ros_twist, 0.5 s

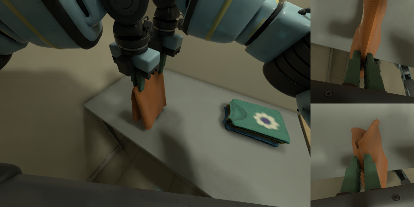R 569 31 1042, 2 10 -100, -46 -88 -10, 8. L 460 85 1043, 12 5 -99, -46 -88 -10, 8. Base. Head 6 49. Camera 209 8 1253, 66 7 -75, 10 -99 0

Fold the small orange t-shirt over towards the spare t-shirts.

right_twist: {linear: {x: 0.000, y: 0.000, z: 0.006}, angular: {x: 0.00, y: -0.02, z: 0.00}}
right_gripper: {position: 0.008}
left_twist: {linear: {x: -0.001, y: 0.001, z: 0.005}, angular: {x: 0.00, y: 0.00, z: 0.00}}
left_gripper: {position: 0.008}
cmd_vel: {linear: {x: 0.000, y: 0.000}, angular: {z: 0.000}}
head: {pan: 0.00, tilt: 0.00}
